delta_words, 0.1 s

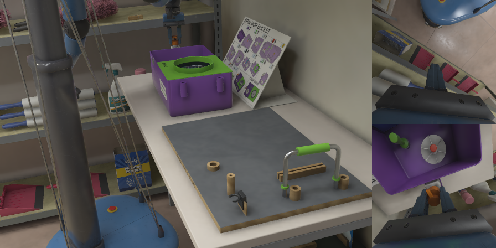R -80 512 1975, 0 100 -1, -100 0 -6, 30. L -596 817 1905, 0 100 0, -78 0 -63, 0. Base. Camera 1487, -2 43 90, 100 6 0

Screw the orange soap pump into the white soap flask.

R left 1 down 6 near 1 tipaway 1 tipright 3 close 30 L right 0 B500500500
